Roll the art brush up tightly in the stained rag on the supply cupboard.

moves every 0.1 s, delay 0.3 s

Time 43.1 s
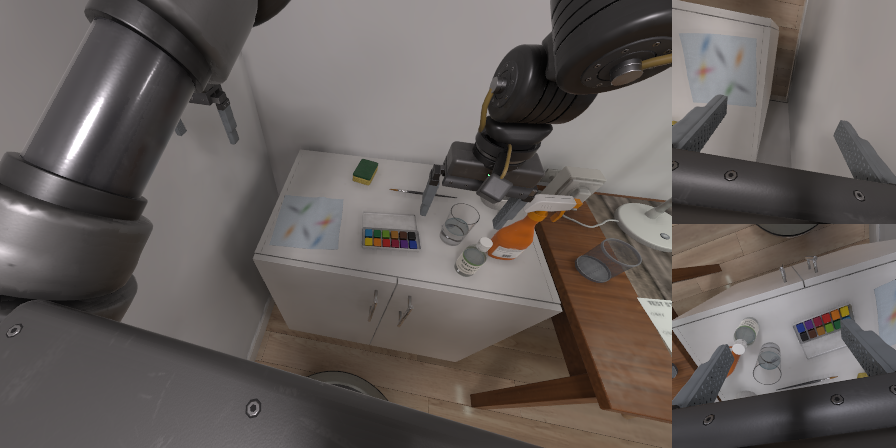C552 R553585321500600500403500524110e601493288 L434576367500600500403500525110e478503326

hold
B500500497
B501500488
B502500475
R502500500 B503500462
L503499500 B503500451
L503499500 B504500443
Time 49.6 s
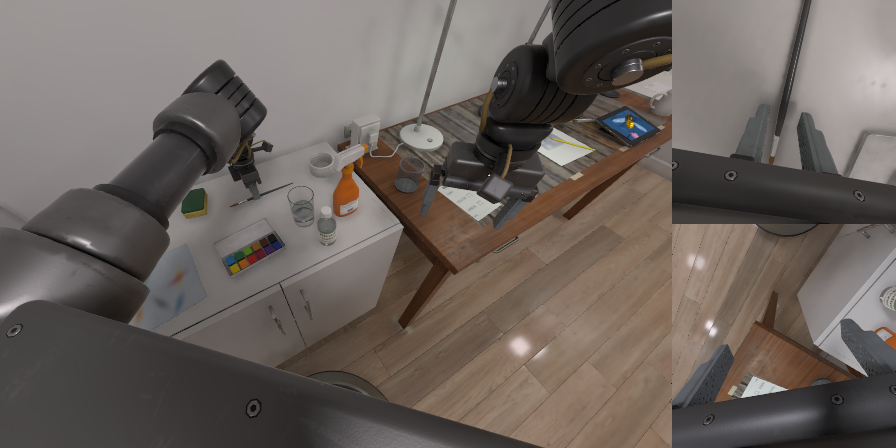C552 R553585321500600500403500524110e601493288 L434650398500600500550500413030e456550348

L500504499
L500504499
L500504500
L500504500
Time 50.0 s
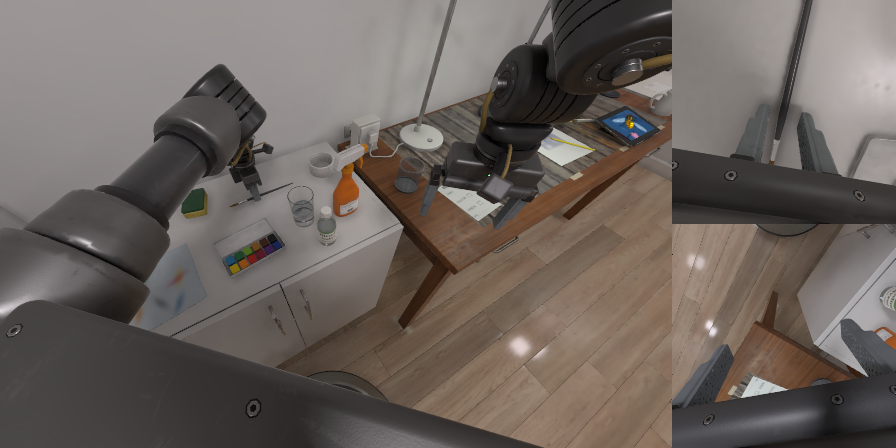C552 R553585321500600500403500524110e601493288 L434652398500600500550500413030e456552348

L500504500
L500504500
L500500500
hold
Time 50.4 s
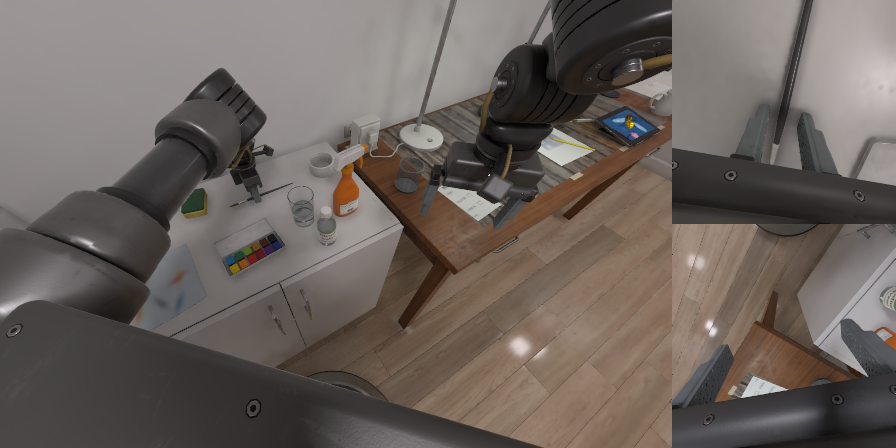C552 R553585321500600500403500524110e601493288 L434654398500600500550500413030e455553348

hold
hold
hold
hold
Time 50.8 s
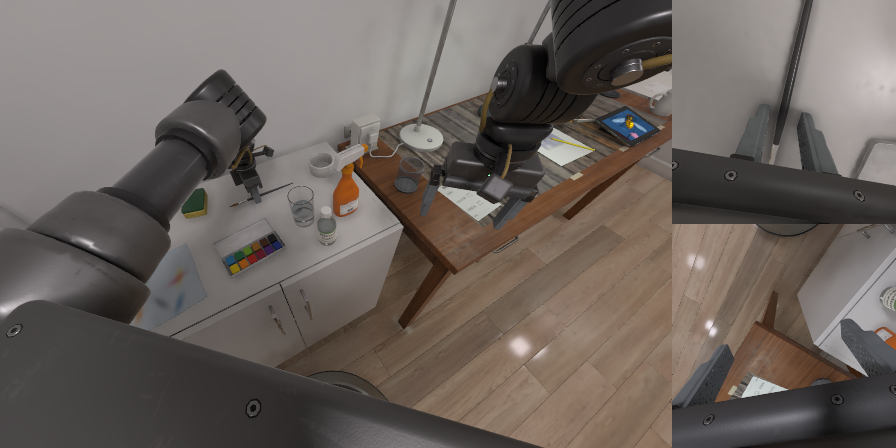C552 R553585321500600500403500524110e601493288 L434654398500600500550500413030e455553348

L500500500500500500494
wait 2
L500500501500500500494
hold
L500500500500500500494
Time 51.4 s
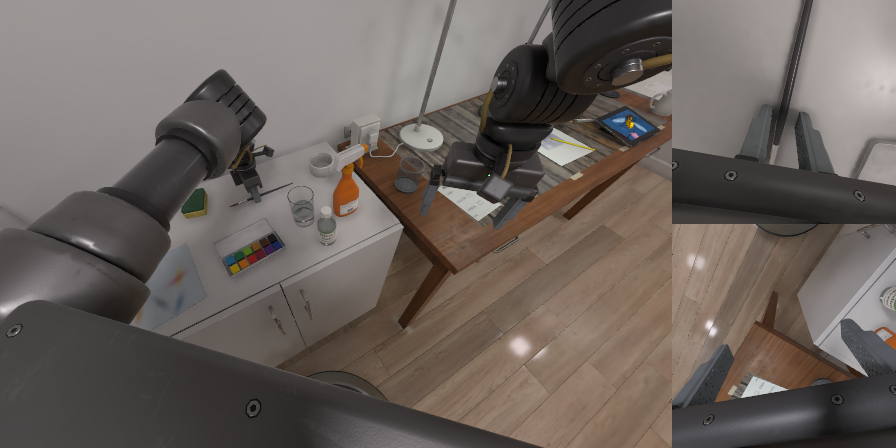C552 R553585321500600500403500524110e601493288 L434654398500600500550500413024e455553348

hold
L500500499500500500496
hold
L500500500500500500497
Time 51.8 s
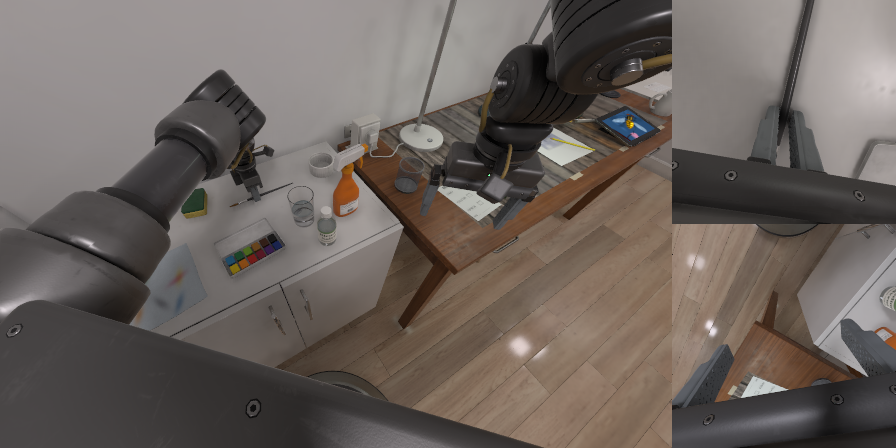C552 R553585321500600500403500524110e601493288 L434654398500600500550500413012e455554348

hold
hold
hold
hold
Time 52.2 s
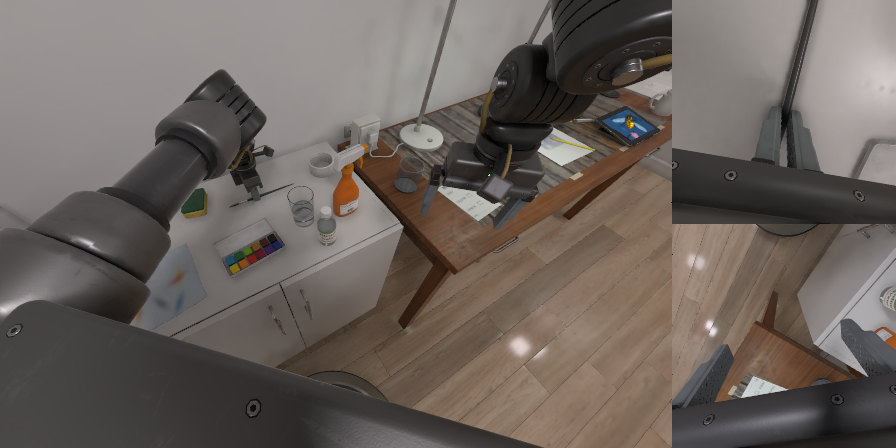C552 R553585321500600500403500524110e601493288 L434654398500600500550500413008e455554348

L500494500
L499487499
L498478497
L495473492
L488478482500499500500
L481488472500497500500
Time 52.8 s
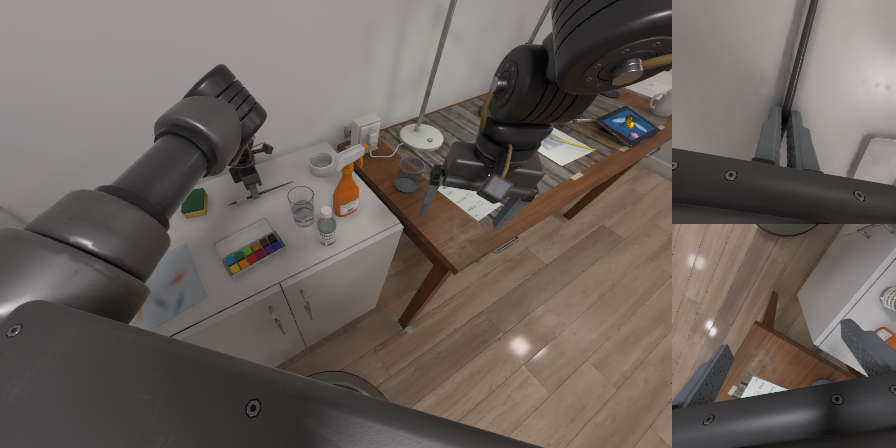C552 R553585321500600500403500524110e601493288 L434651398500600500550500413008e456552348

L474496464500496500500
L471499459499497500500
L469500456499497500500e502494499
L469500456500496500500
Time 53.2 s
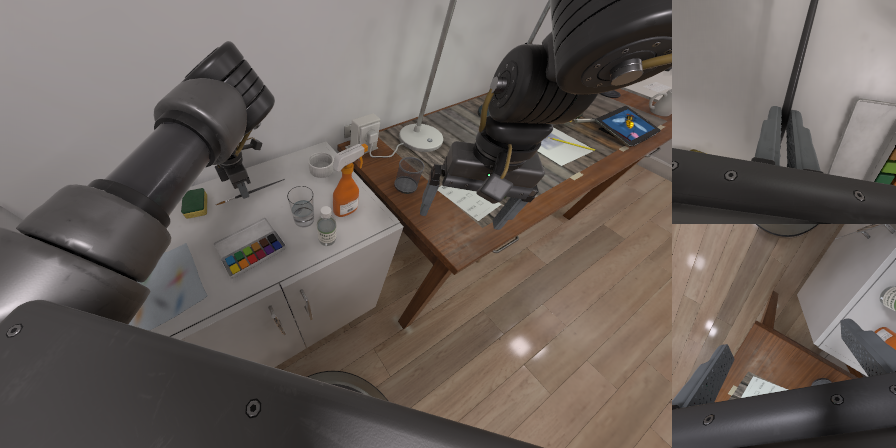C552 R553585321500600500403500524110e601493288 L426643387500600501553501415008e462544346

L469500456500496500500
L469500456499497501500
L469500456499497501500
L469500456499496500500
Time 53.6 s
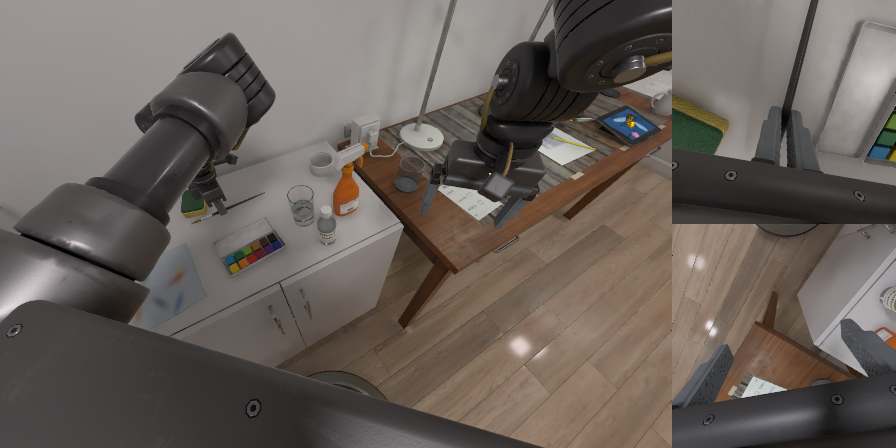C552 R553585321500600500403500524110e601492288 L413642369500600501557501418008e461542346

L469500457500496500500
L469500458500496500500e471502505
L472500460499497500500e469500504
L475500464499497500500e471503503
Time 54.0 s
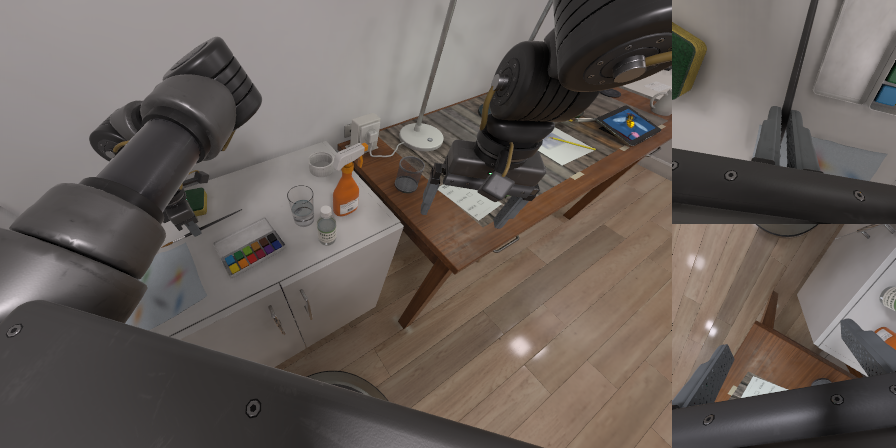C552 R553585321500600500403500524110e601492288 L402642353500600500560500420008e456543348

L482501474e479503502
L489500484e487503501
L495499493500499500500e493502500
Le498501500
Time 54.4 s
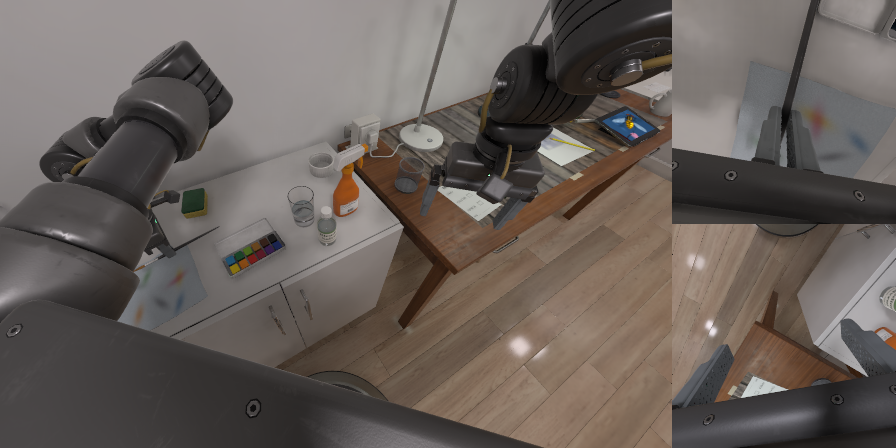C552 R553585321500600500403500524110e601493288 L390643336500600500564500423008e442545349

hold
L501500500
hold
L500500500 B496500499
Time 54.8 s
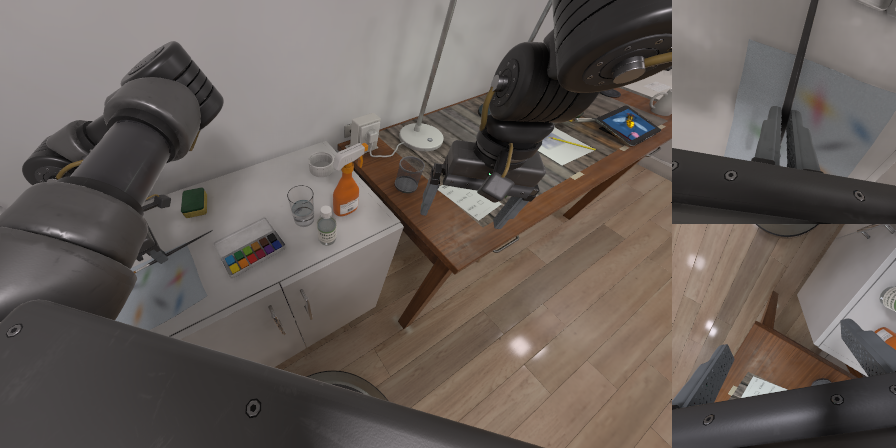C552 R553585321500600500403500524110e601493288 L389643334500600500565500424008e440545349

B485500495
B471500490
B457501485
B447501481
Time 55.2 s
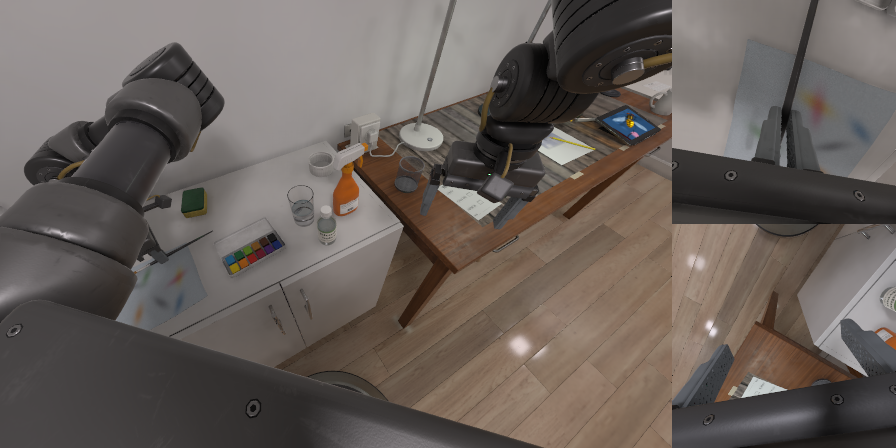C552 R553586321500600499403500524110e601492287 L389643334500600500565500424008e440545348

B443501481
B445501482
B451501483
B462501487
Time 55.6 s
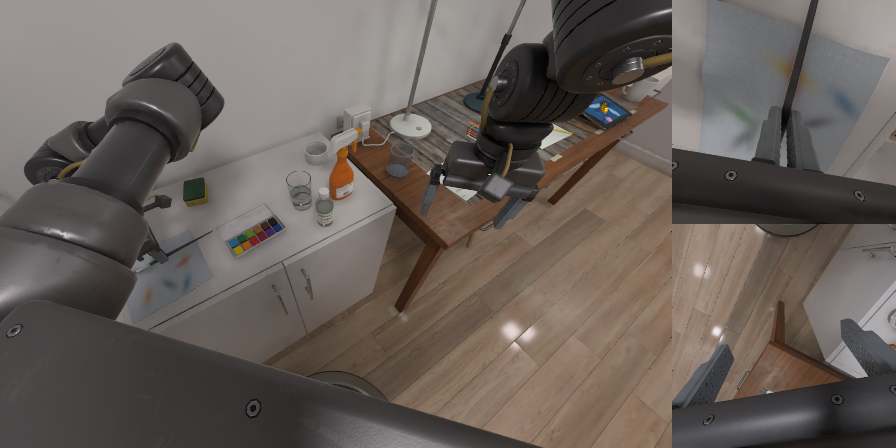C552 R553585322500600500403500524110e601493289 L389643335500600500565500424008e440545350

B476500492
B490500498
hold
hold
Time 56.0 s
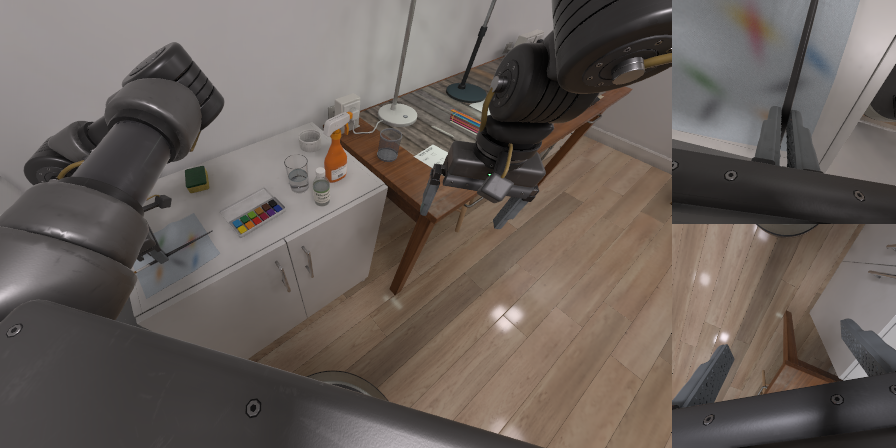C552 R553585322500600500403500524110e602493291 L389643335500600501565500424008e440545352

hold
hold
hold
hold
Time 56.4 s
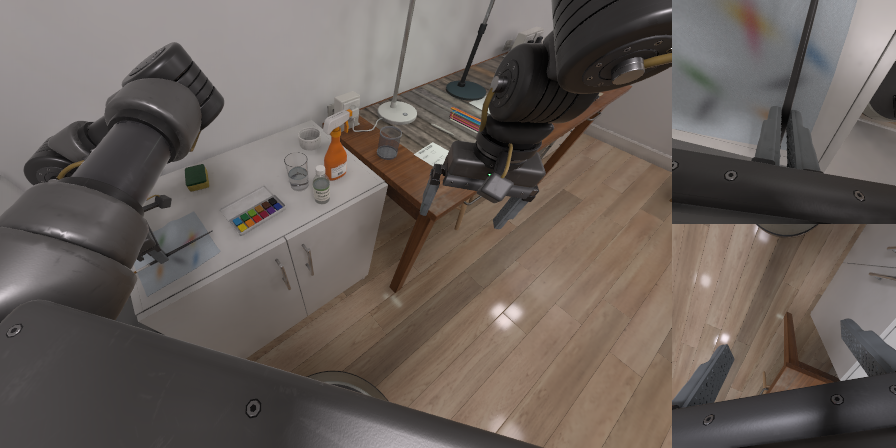C552 R553585321500600500403500524110e601492287 L389643334500600500565500424008e440545349

hold
hold
hold
L500500499
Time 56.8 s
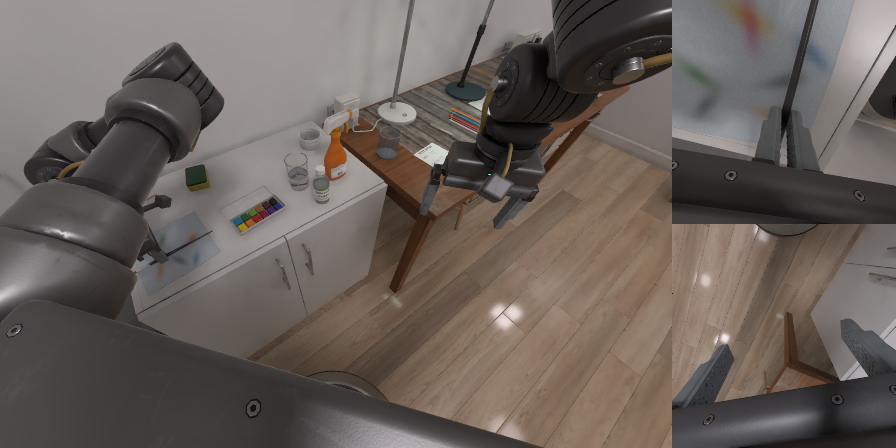C552 R553585321500600500403500524110e601492288 L389643334500600500565500424008e440545349

L500506500
L499512502
L498515502
L498514502500501500500
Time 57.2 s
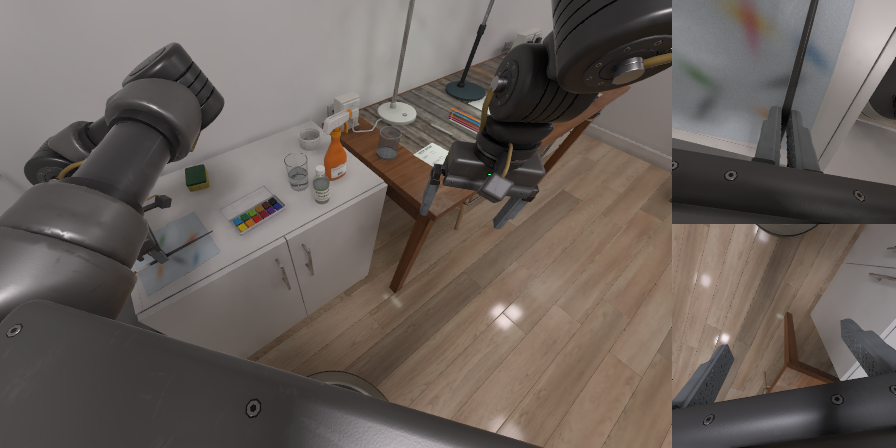C552 R553585321500600500403500524110e601493289 L389643335500600500565500424008e440545350

L499508501
hold
hold
L501500500
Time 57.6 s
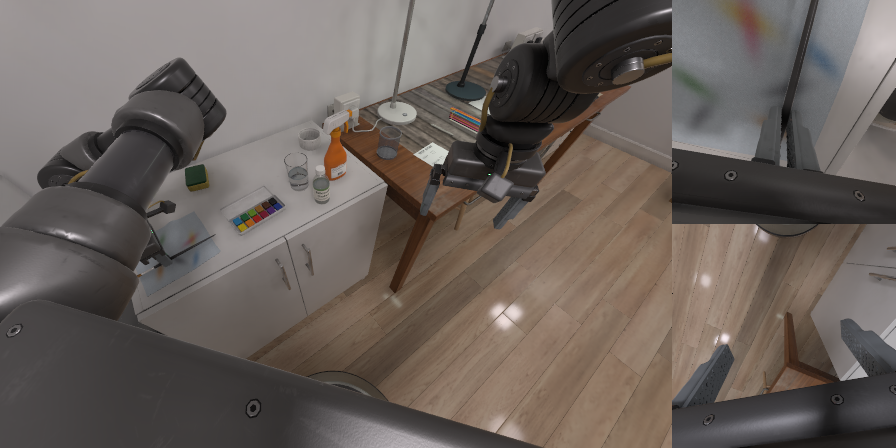C552 R553585321500600500403500524110e601492288 L388649335500600500564500423008e439550350

hold
hold
hold
hold
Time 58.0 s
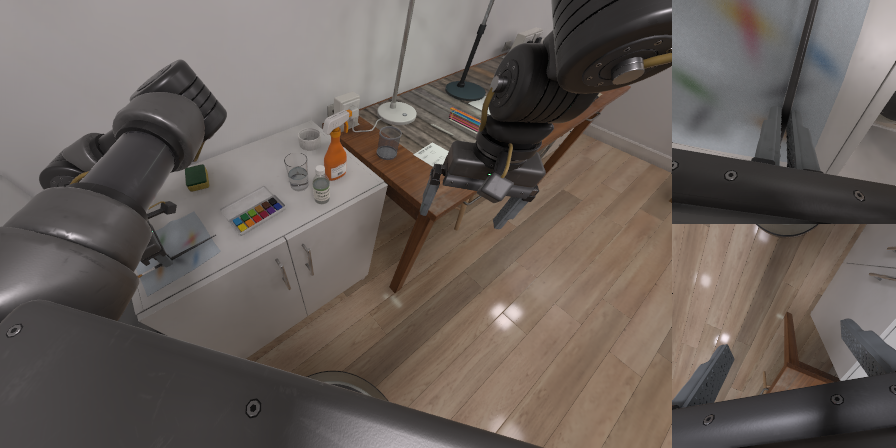C552 R553585321500600500403500524110e601492288 L388649335500600500564500423008e439551350

L501504501
L502508503
L502511503
L501510503500500500514
L501506502
hold
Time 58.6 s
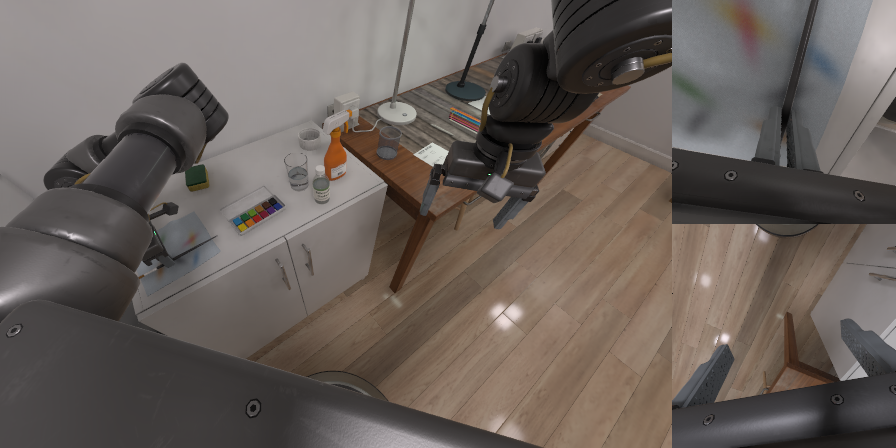C552 R553585321500600500403500524110e601492288 L389651336500600500564500423008e440553350

hold
hold
hold
hold
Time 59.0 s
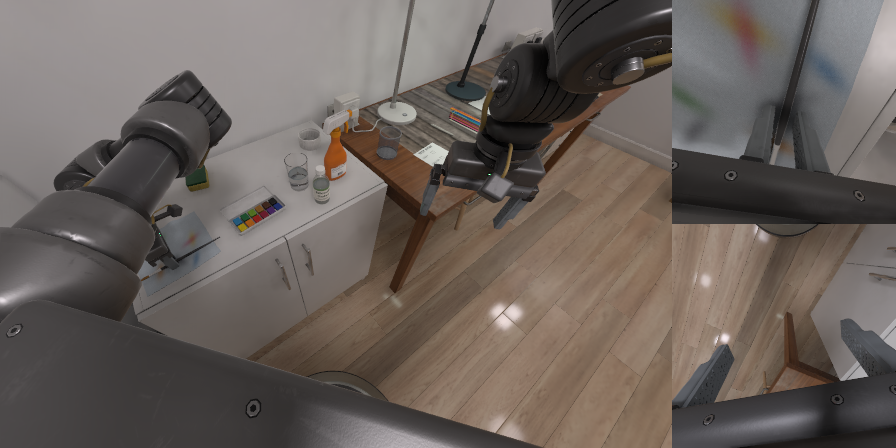C552 R553585321500600500403500524110e601492288 L389653337500600500564500423022e440554350

hold
L499500499
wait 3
L500495500
L502491500
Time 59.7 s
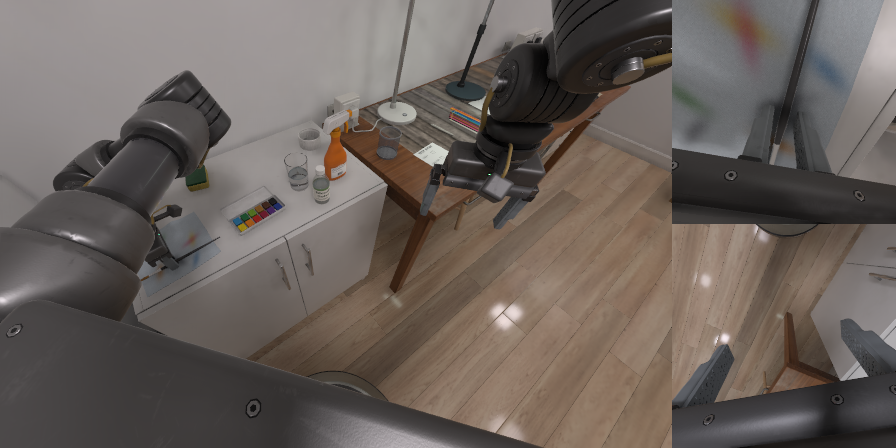C552 R553585321500600500403500524110e601492288 L389653337500600500564500423022e440554350

L509491501
L517495501
L525498501
L529499502
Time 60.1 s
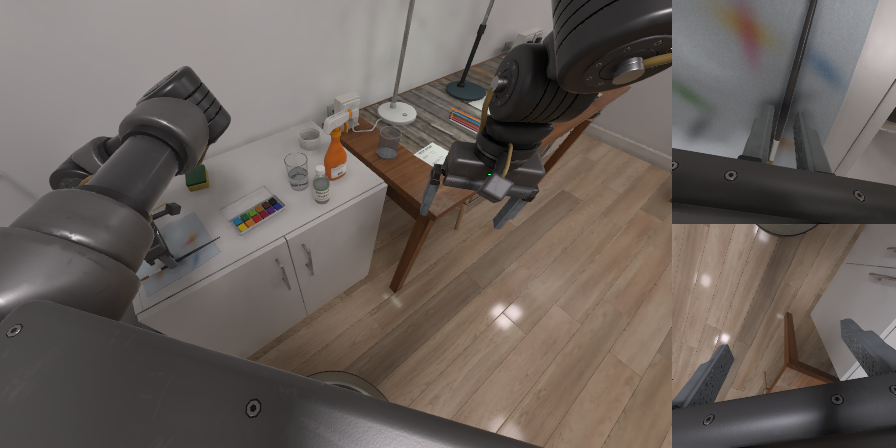C552 R553585321500600500403500524110e601492288 L390651337500600500564500423022e442552350

L530500502
L527501501
L519504500
L510508500
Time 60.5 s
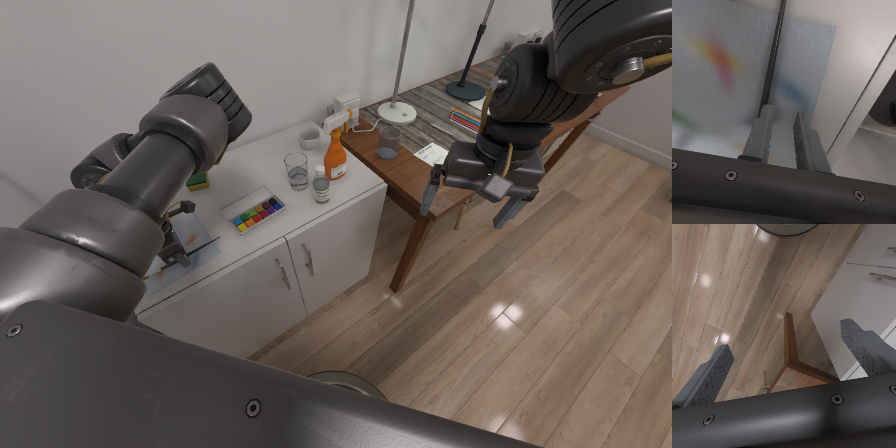C552 R553585321500600500403500524110e601492288 L401650338500600500564500423022e453551348

L504510500
L501509500e499505500
L500505500e497502500
L500503500500499500494e497501500
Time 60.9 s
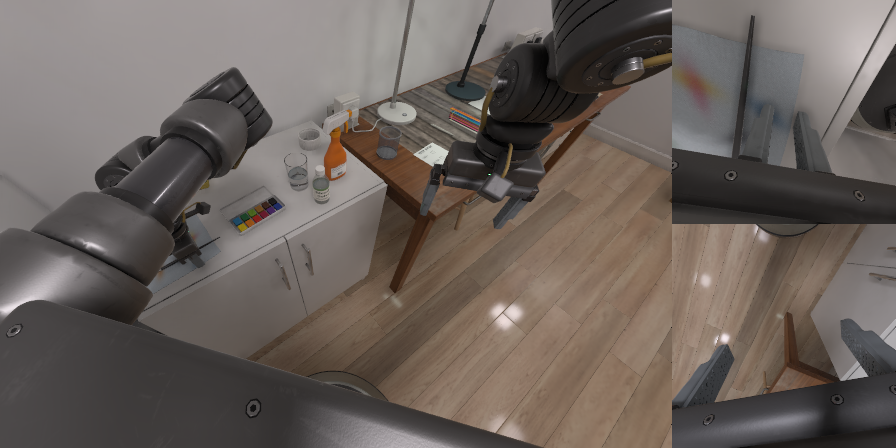C552 R553585321500600500403500524110e601492288 L407653338500600500564500423022e458552347

hold
L500503500499500500494
L500503500499500500494
hold
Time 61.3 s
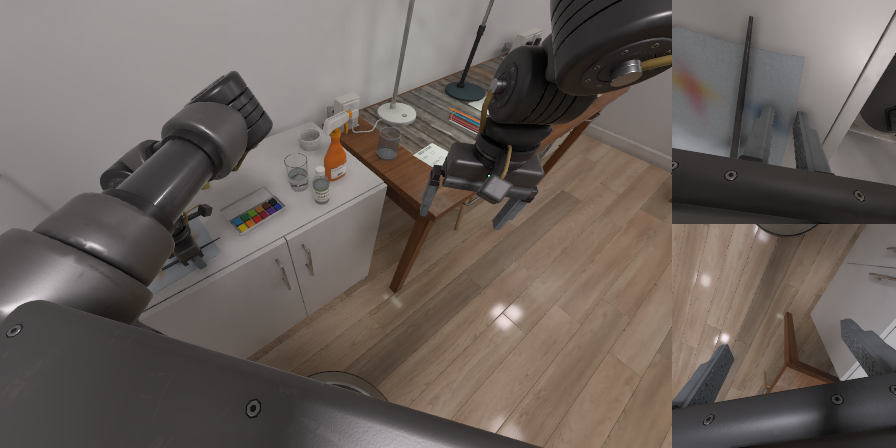C552 R553585321500600500403500524110e601492289 L407654338500600501565501424016e458553348

L500503499500500499497
hold
L500503499499500499497
hold
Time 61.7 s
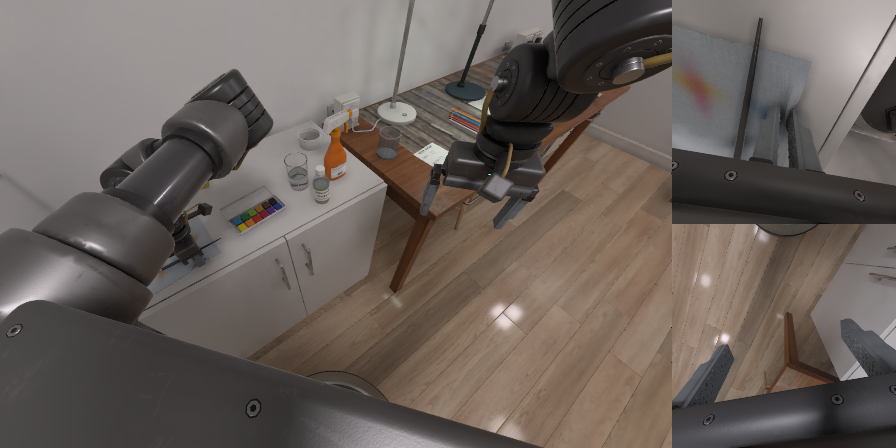C552 R553585321500600500403500524110e601492288 L407654338499600500565501424005e458553348

hold
hold
L500502500498500498500
L499500500495500496504
L498497502493500494500
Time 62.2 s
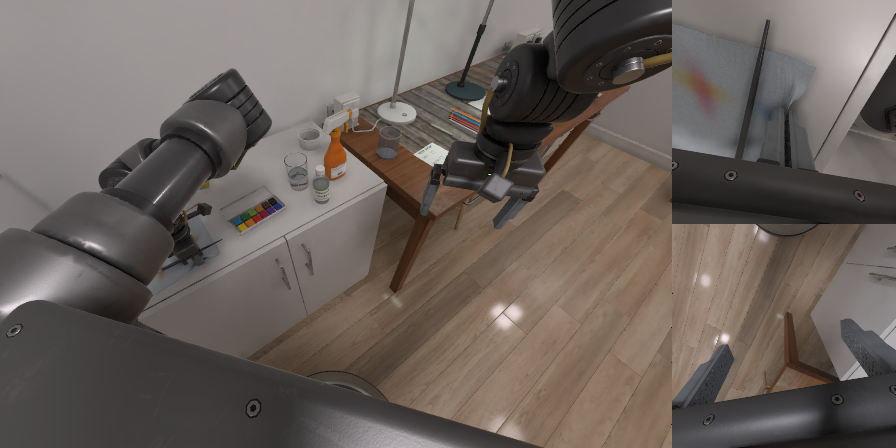C552 R553585321500600500403500524110e601492288 L407654338500600500565500424002e458553348

L497495504491500493500
L495493506490500491500
L493493507489500491500
L492494509488500490500
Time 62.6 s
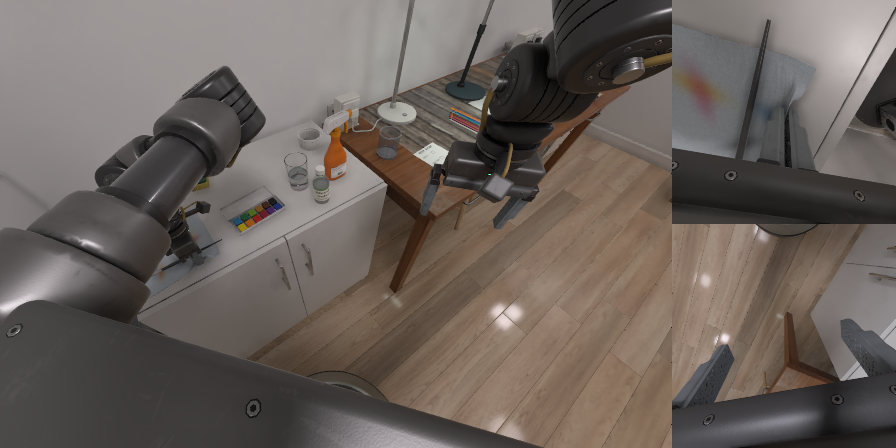C552 R553585321500600500403500524110e601492288 L406653338506600493564491424002e452551348

L492495510488500490500e458493501
L492496509491500491500e459491501
L493498507494500494500e468494499
L493501508495500496500
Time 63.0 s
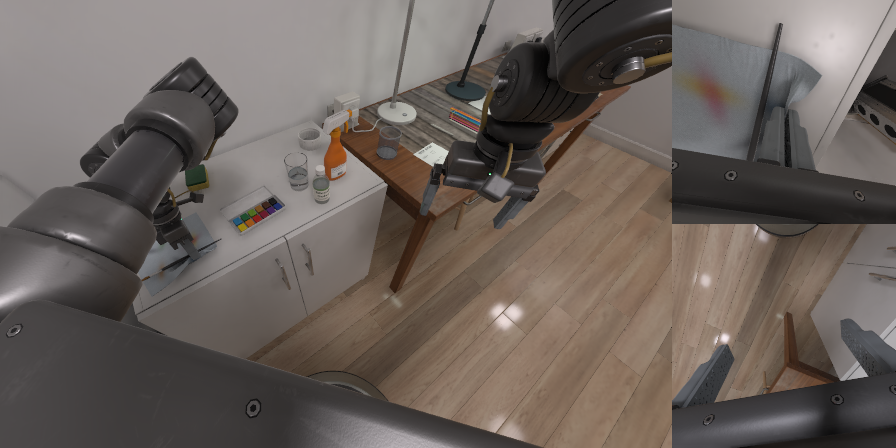C552 R553585321500600500403500524110e601492288 L404650341517596479562473427002e442550350

L492504509496500497500
L492506510498500498500
L493507508
L496505504
